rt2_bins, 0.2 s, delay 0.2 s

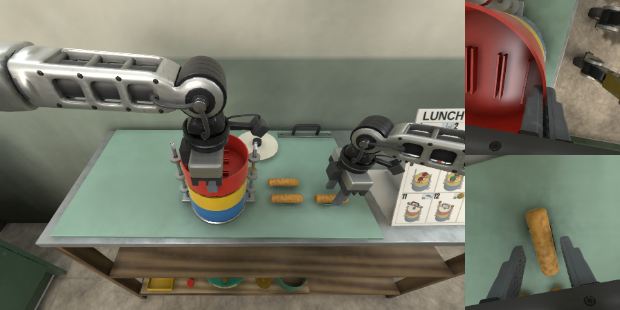R 429 -277 49, 0 0 -100, -100 1 0, 42. L 361 39 184, 0 0 -100, -100 1 0, 3. Base. Head 0 46. Camera 121 0 519, 69 0 -72, 0 -100 0

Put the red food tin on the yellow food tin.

0 128 128 127 128 128 128 157 128 128 127 128 128 128 255 128 128 128 128 128
